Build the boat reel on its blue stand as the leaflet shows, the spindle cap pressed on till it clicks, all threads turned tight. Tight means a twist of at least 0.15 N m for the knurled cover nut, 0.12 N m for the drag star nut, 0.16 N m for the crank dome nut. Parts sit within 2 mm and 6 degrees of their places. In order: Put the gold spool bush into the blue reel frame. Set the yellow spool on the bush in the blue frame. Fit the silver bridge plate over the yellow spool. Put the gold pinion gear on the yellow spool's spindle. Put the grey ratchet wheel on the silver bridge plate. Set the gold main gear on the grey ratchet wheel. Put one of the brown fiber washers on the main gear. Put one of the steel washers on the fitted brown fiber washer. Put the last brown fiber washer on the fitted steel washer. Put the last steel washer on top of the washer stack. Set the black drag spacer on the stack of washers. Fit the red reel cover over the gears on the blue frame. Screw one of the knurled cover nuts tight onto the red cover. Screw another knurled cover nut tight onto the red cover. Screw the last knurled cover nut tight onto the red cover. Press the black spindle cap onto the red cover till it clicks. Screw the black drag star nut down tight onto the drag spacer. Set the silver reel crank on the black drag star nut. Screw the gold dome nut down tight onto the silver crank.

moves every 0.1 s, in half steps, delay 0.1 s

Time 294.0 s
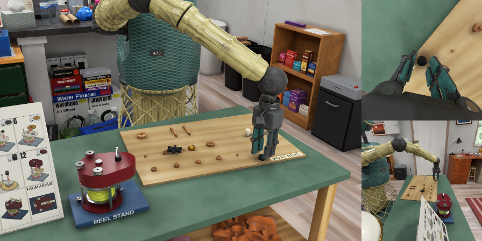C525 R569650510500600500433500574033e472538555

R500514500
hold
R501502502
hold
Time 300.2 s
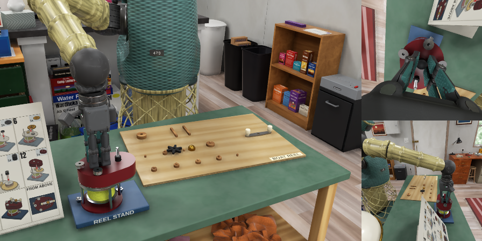C525 R450621450500600499459500591022e395528551

R500520500
R502502499
hold
hold
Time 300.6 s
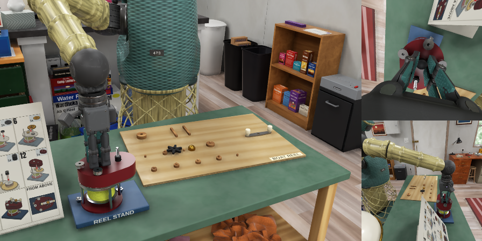C525 R450621450500600500459500591022e395528551

hold
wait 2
R500498500
R500494500
hold
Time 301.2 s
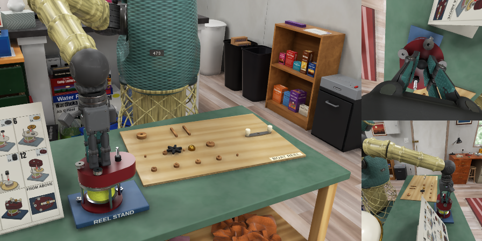C525 R450621450500600500459500591022e395528551

hold
hold
R501498502
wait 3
R500498500500500500500
